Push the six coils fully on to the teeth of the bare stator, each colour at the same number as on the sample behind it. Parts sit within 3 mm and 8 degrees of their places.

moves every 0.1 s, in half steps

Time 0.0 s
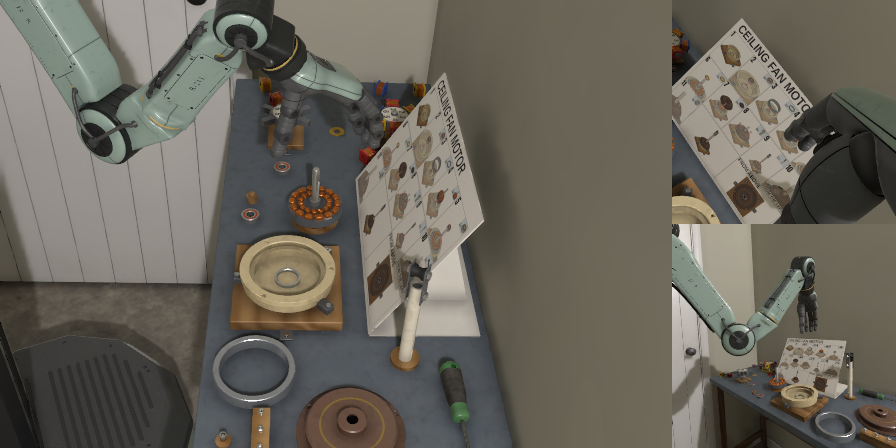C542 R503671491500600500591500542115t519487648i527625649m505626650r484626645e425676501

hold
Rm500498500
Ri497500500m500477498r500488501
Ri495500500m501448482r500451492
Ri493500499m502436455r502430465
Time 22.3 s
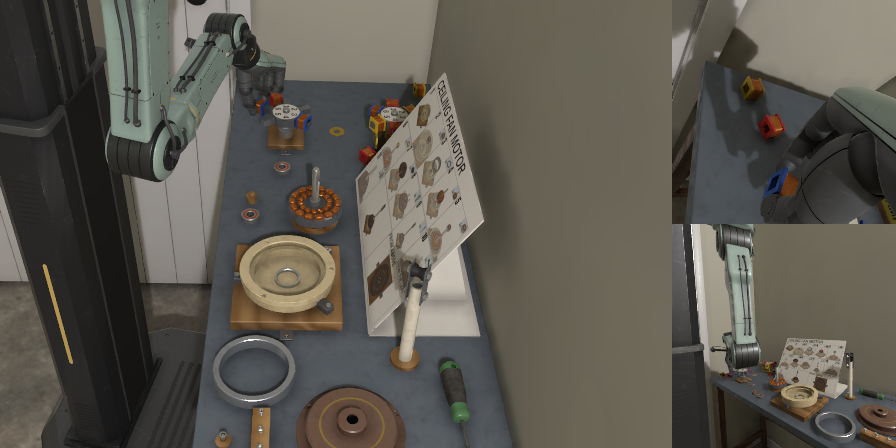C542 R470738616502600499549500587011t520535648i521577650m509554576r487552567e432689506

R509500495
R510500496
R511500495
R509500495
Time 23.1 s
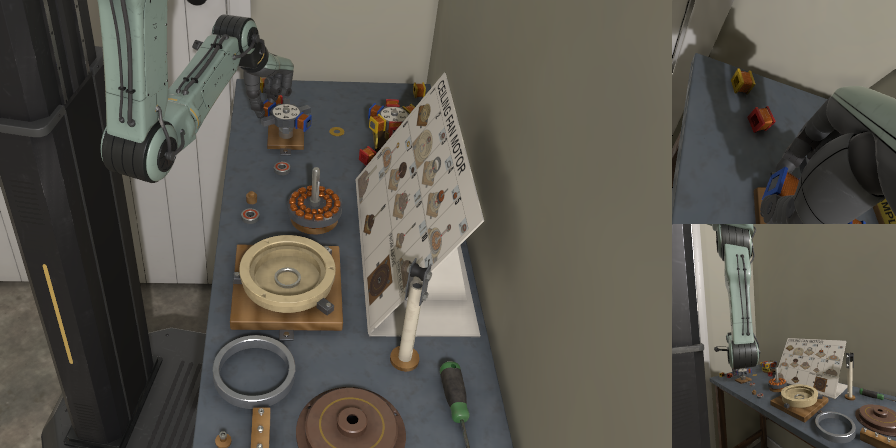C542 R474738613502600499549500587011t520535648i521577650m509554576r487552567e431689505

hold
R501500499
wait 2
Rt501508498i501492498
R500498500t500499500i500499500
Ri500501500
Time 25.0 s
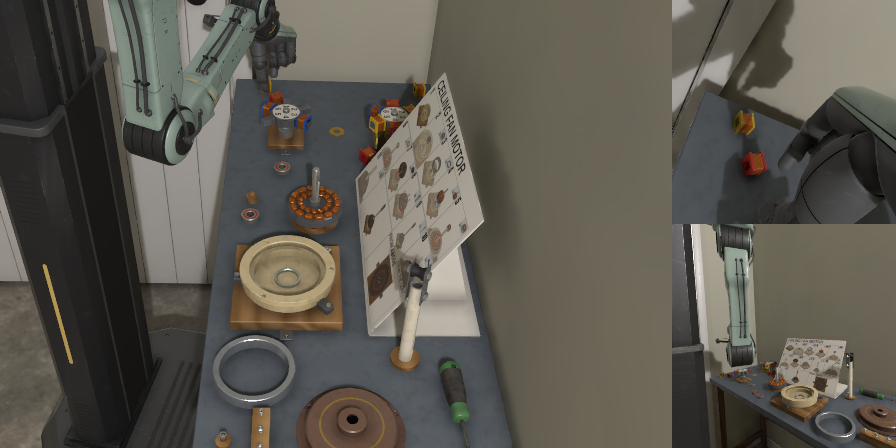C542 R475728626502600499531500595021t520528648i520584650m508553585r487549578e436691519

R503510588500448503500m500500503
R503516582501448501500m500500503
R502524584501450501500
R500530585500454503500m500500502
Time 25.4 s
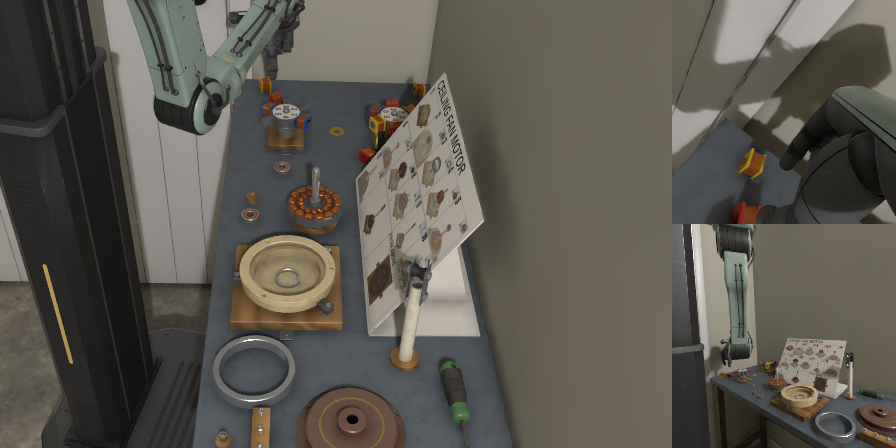C542 R475731645501600499492501600025t520526648i519587650m508553588r487549580e446689539

R498538573500466503500
R497542555501480501500
R496526528m500500501
R497508506
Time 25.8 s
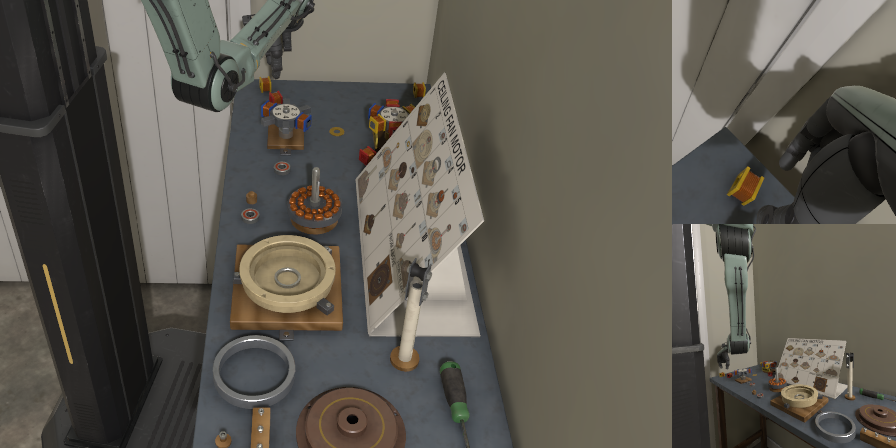C542 R475739657500600499474501597025t520525648i519587650m508553589r487549580e451686552

hold
hold
R491530503501500501500
R481556504501502501500t500501500i500498500
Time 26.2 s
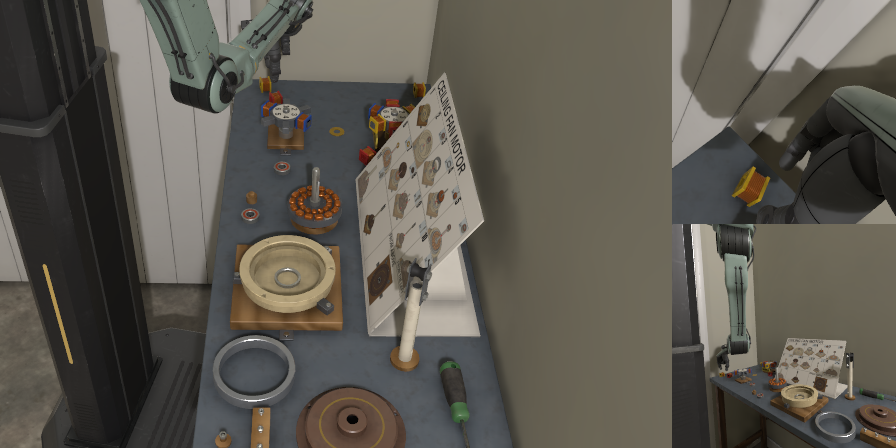C542 R474743657500600500475500597025t520525648i519587650m508553589r487549580e451686552

R484554501t500504500i501494500
R492540500t500508500i501491500
R497522500t500510500
Rt500508500i501494500
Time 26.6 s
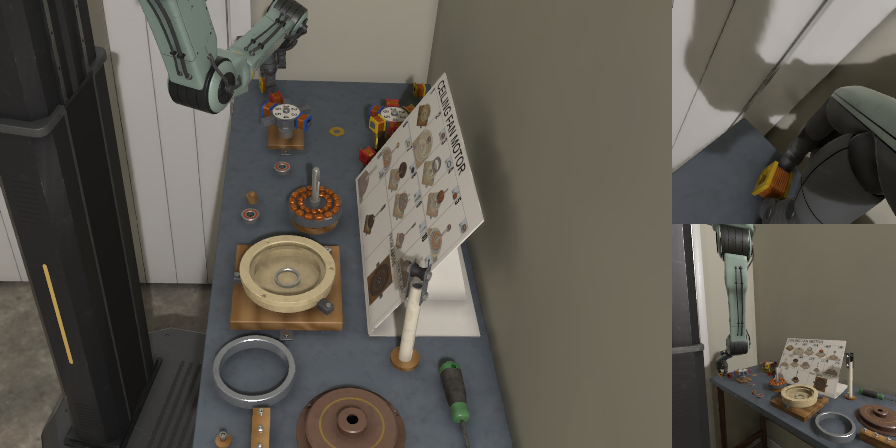C542 R472750658500600500475500597013t520534648i520579650m508553589r487549580e450686551

Rt500502500i501496500
Ri501495499
Rt500507498i501489497m500500497r500500497
Rt501515496i502484495m500499496r500500496
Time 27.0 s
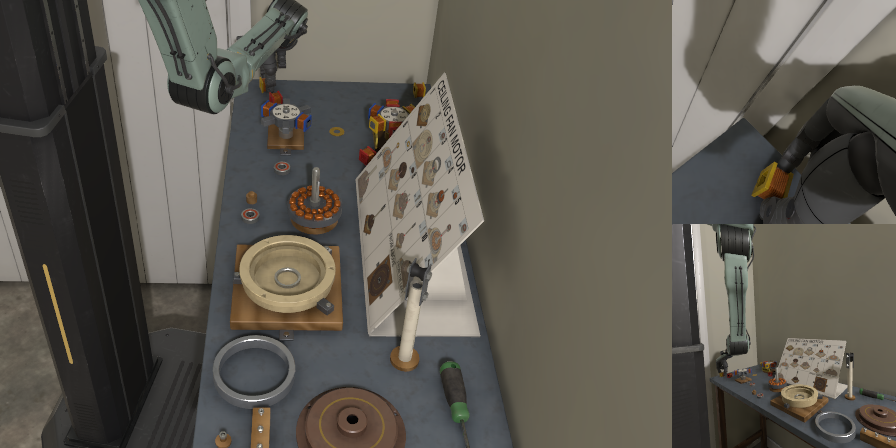C542 R472750658500600500475500597012t519534648i521576650m508553588r487549578e450686551

Rt502517495
Rt502518495i502483495m500500496r500500497
R501494499m500500496r500500497
R507468493500498500500i503483495m500500496r500500497
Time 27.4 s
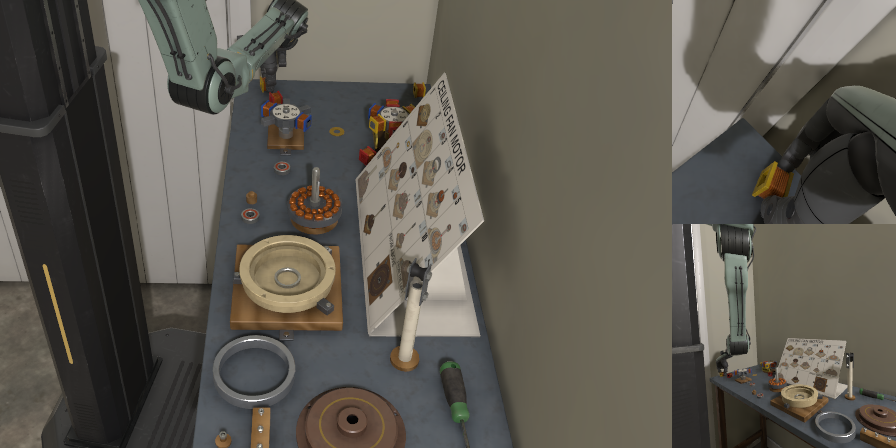C542 R472749657500600500475500597010t519535648i521576650m508552583r487549574e450686551

R518444481501496501500m500500496r500501497
R538440462501492501500m500500496r500501497
R556452442500486500500
R569468430499482501500m500500497r500501497
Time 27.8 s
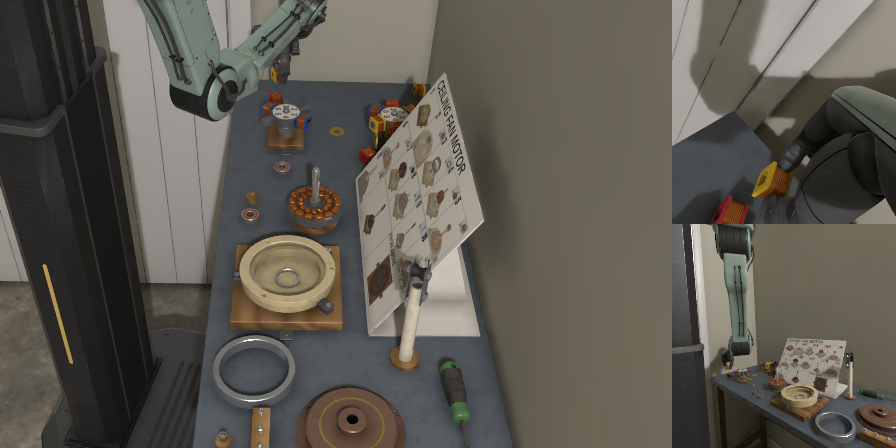C542 R482737648500600501468499595010t519535648i521576650m508552579r487550571e452687547

R573484426499480501500
R573494423499480501500m500501498r500501498
R571500420499482501500
R563504421497484500500m500502499r500501499
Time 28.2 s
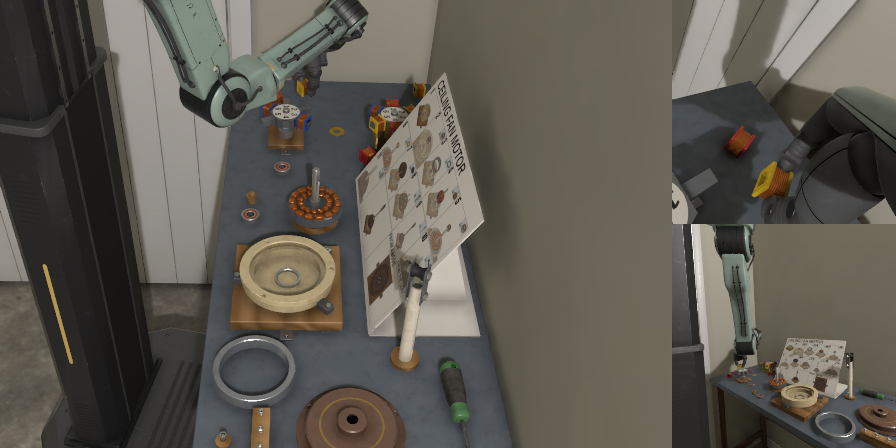C542 R497736631499600502455498589011t519535648i521576650m508553576r487551568e457687544

R552508424497486500500
R532512437
R513514452497496500500
R502508473
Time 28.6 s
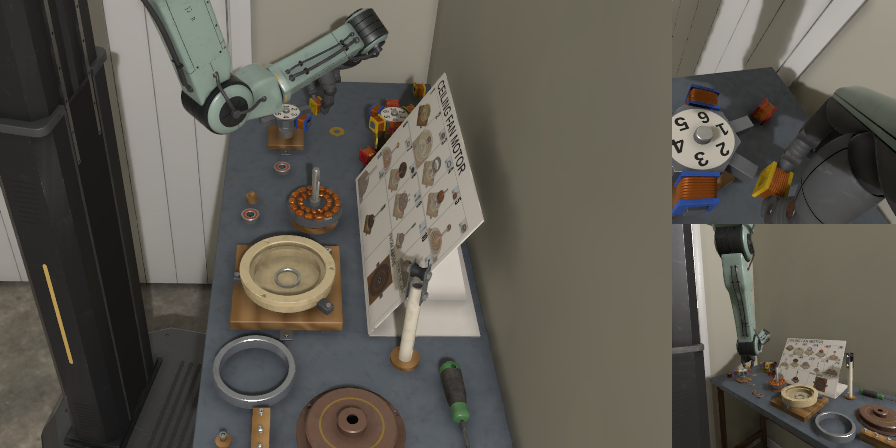C542 R503738619498600501450498587011t519535648i521576650m508554576r487551568e458687540

hold
hold
hold
R499500499499502501500t503517496
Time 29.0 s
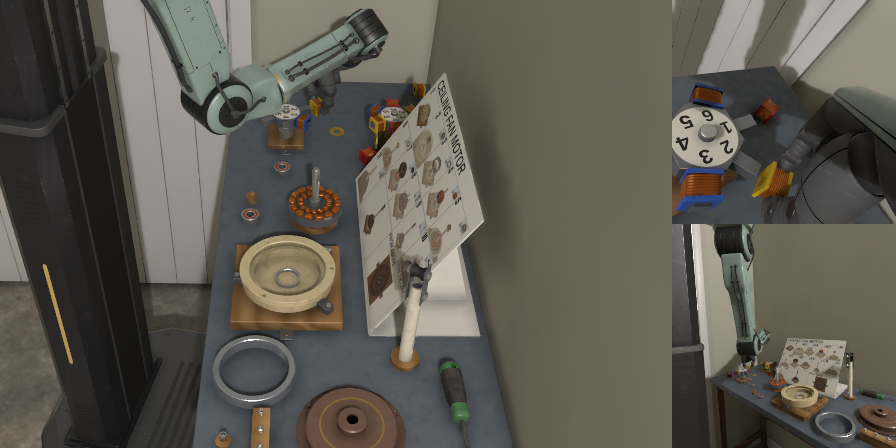C542 R503738618498600500450499587011t519535648i521576650m508554576r487551568e458687539

R494500497
R493500496499502501500
R492500494
R492500494
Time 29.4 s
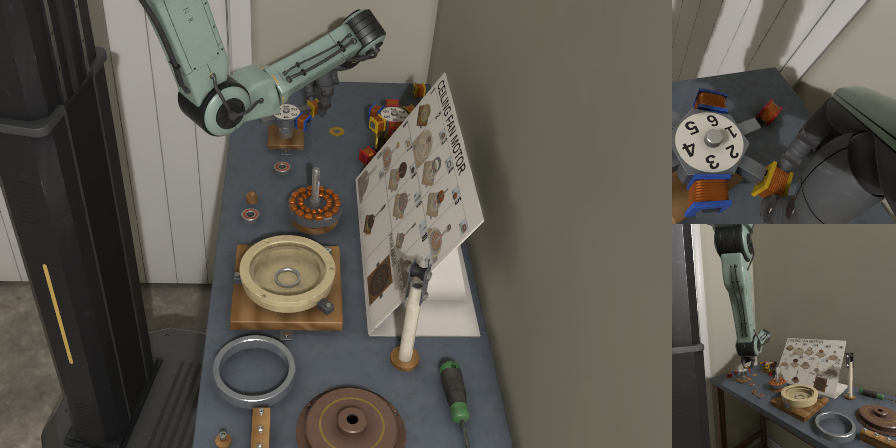C542 R501738617498600499451499587011t520535649i521576650m508554576r487551568e457688539

R489500494
R489498494
R492500494
R492500494
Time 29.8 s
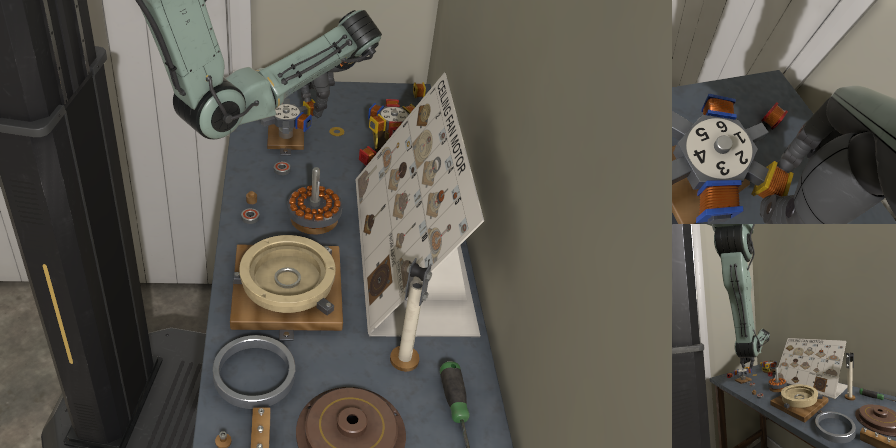C542 R499738616498600499451499587011t520535649i521576650m508554576r487551568e455688537

R492500494
R490500495
R490500495
R492500494
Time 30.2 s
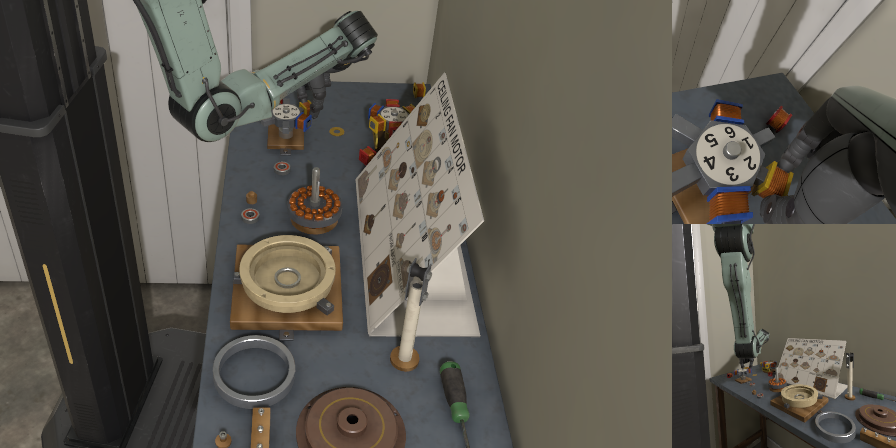C542 R497738615498600499451499587011t520535649i521576650m508554576r487551568e453689536

R492500494
R492500494
R489500494
hold
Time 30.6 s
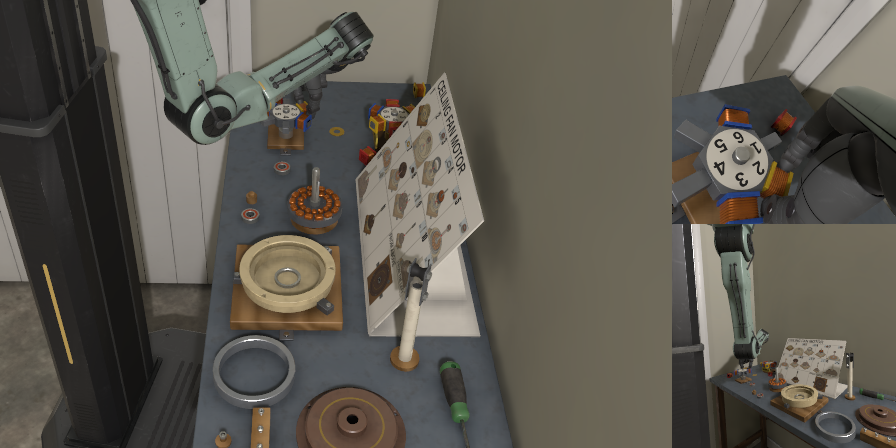C542 R495738614498600500451499587011t519535648i521576650m508554576r487551568e451689534

R497500497
Rt504517495
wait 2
Rt502509498i501491498
R499498499t500499500i500499500
Ri500501500
R500498500t500499500
hold
